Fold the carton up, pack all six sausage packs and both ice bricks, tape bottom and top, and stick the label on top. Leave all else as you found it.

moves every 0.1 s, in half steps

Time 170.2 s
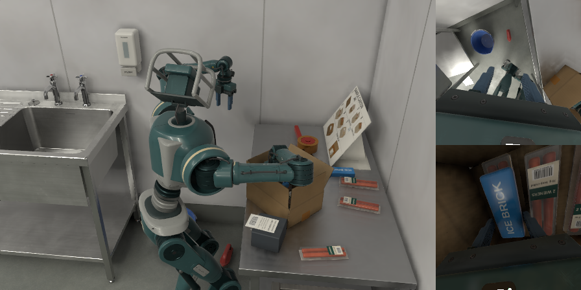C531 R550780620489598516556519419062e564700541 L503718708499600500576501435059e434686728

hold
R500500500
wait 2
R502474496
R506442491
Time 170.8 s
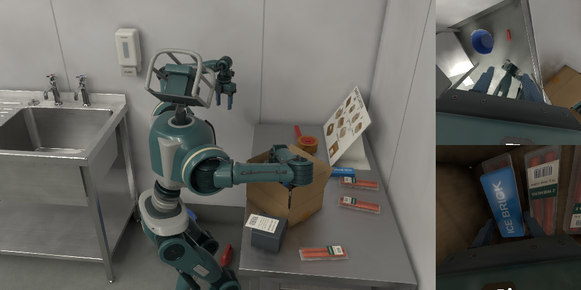C531 R551778620489598516556520419062e564699540 L503718708499600500576501435059e434686728

R508408490e493448476
R506386491e490438478
R506376494
R506376494
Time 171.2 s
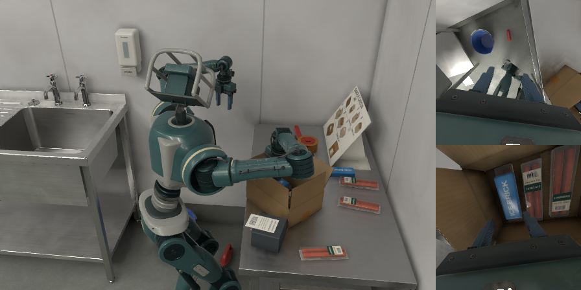C531 R552755618489598516556520419062e562688535 L503718708499600500576501435059e434686728

R506376494
R510380486
R529412450495508496500
R550448409490518492500e473474431
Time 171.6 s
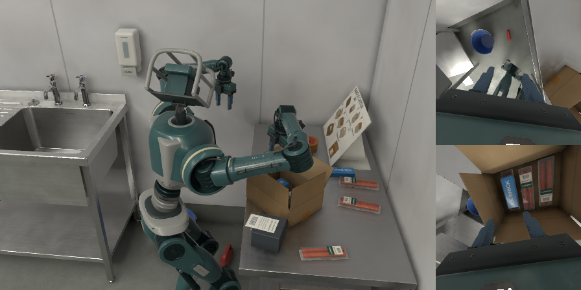C531 R556731614491598515554518418062e558678530 L502718708499600500576501435059e434686728

R554466387487522492500
R548466381489524491500
R539468378490524492500
R530470375489524495500
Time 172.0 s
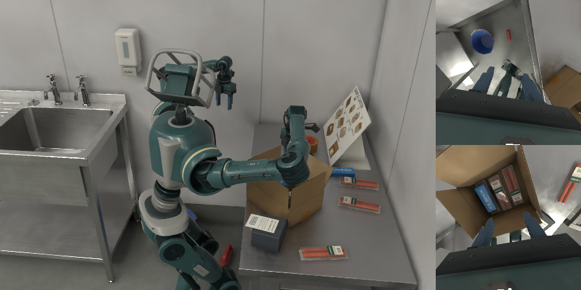C531 R566723589499600509540509409062e551677511 L503718708499600500576501435059e434686728

R520474371488526496500
R510478371489526498500
R497484370493526500500e439528418
R488488374494526502500
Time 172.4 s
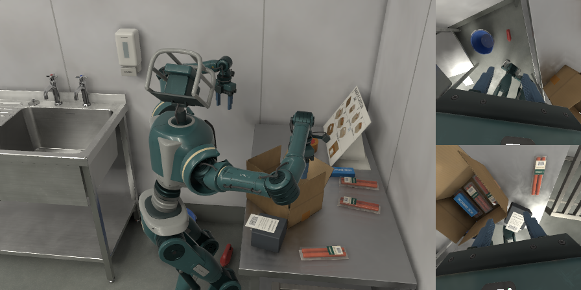C531 R568718562502600503522502403062e539682493 L503718708499600500576500435059e434686728

R483494396494520502500
R485498426495514503500
R492500462497508502500
hold
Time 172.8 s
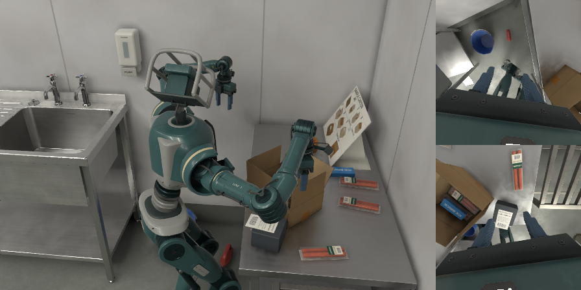C531 R565717545500600500511500401062e531689484 L503718708499600500576501435059e434686728

hold
hold
hold
hold
B500501494
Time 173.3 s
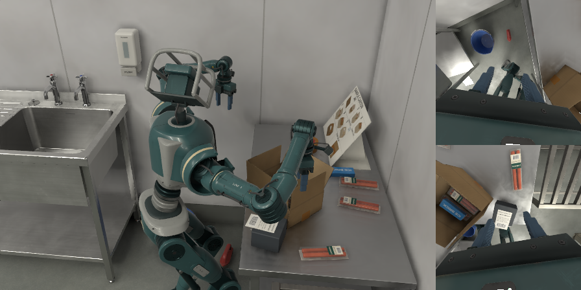C531 R565717545500600500511500401062e531689484 L503718708499600500576501435059e434686728

B500502485
B500503473
B501505463
B501506453
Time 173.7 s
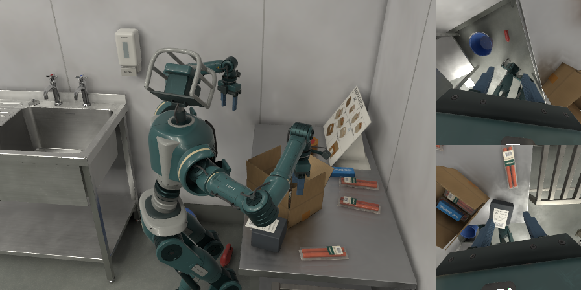C531 R561717538500600500504500400062e522689480 L510718705499600500571501430059e443686730

R500500500 B501507444
B501508436
B501510430
B501510425
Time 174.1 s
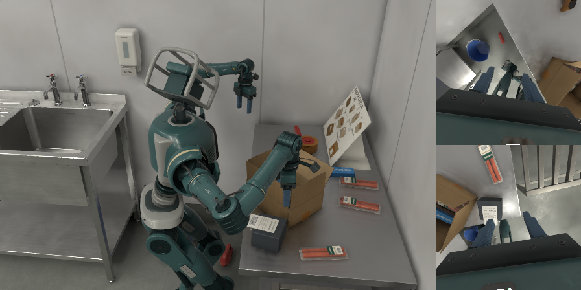C531 R548717523500600500485500401062e499689473 L529718697499600500557501418059e468686733

B502510422
B502511420
B502511420
B501510421
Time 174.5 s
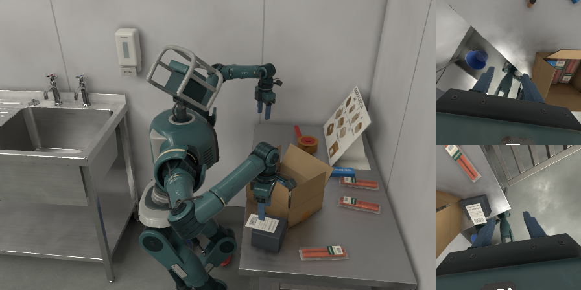C531 R528717508500600500462500407062e468689470 L550718681499600500536501407059e499686731

B501510424
B501509429
B502509435
B501508442
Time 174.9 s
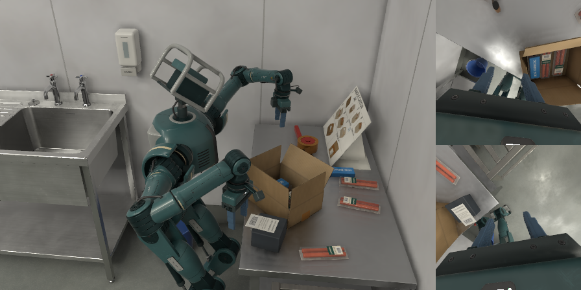C531 R507717498500600500443500418062e441689474 L565718662499600501515501401059e526686722

B501507450
B501505460
B501503471
B500502482
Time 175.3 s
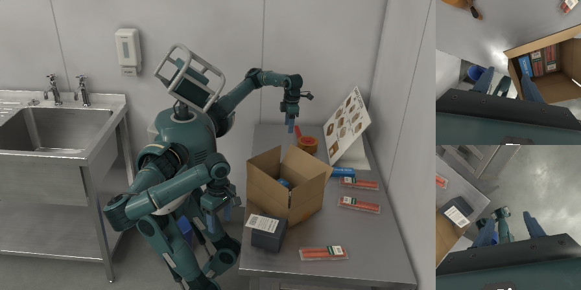C531 R494717494500600500434500425062e425689479 L573718650499600501503501400059e541686714

hold
hold
hold
hold
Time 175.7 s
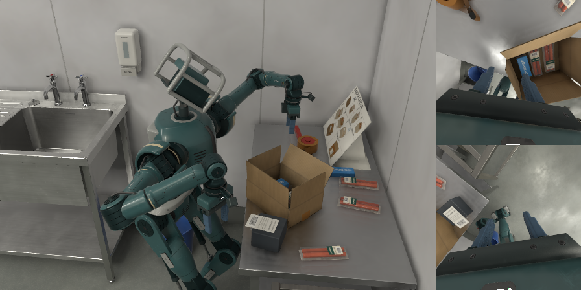C531 R492717494500600500433500426062e424689479 L573718649499600501502501400059e542686713

hold
hold
L523508506500502500521
L551516512
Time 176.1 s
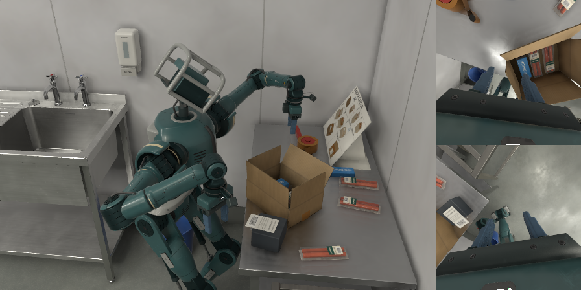C531 R492717494500600500433500426062e424689479 L576719650499600501501501400064e543686713

L580526516500504500500
L601534522500506500500
L610538525500508500500
L610542525499506498500
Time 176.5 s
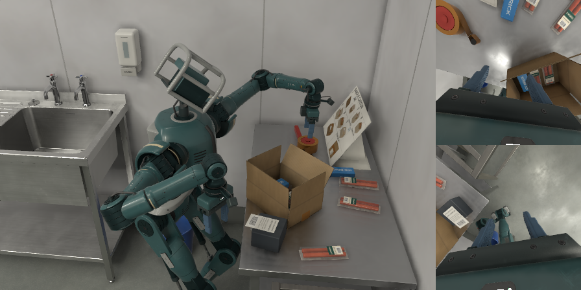C531 R492717494500600500433500426062e424689479 L598726654499600500496500400080e547685709

L604554522499506498500e530496466
L598566521499508498500e532500462
L586582517501508497500e532508462
L572596515501506497500
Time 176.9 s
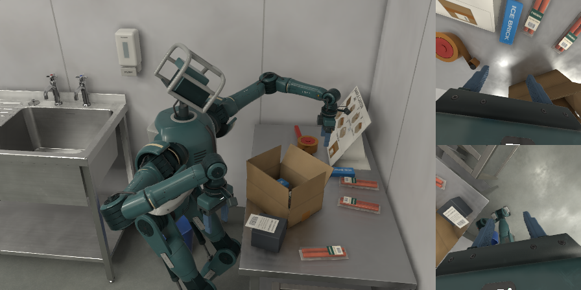C531 R492717494500600500433500426062e424689479 L617741658499600500492500400080e554686700

L562602514499506498500
L555602514499506498500
L544586509
L532562505
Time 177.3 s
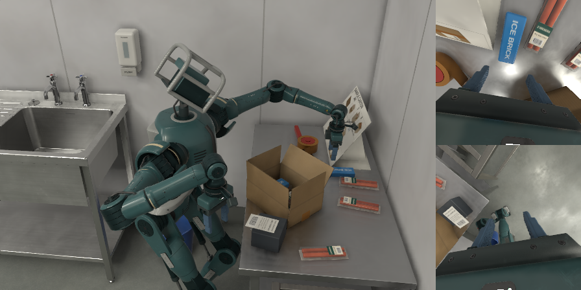C531 R492717494500600500433500426062e424689479 L628761661499600500489500401080e561692692

L516532502
L504512499
hold
hold
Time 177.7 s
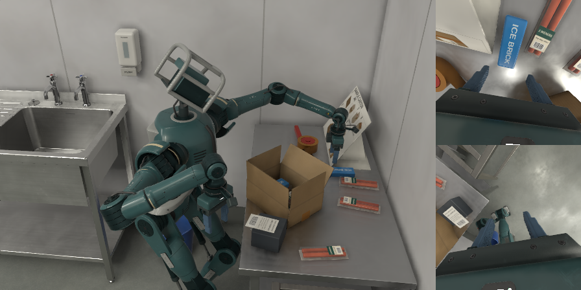C531 R492717494500600500433500426062e424689479 L629764661500600500488500401080e562694690

L498512501
L497526499499502498500
L496544501
L496554501
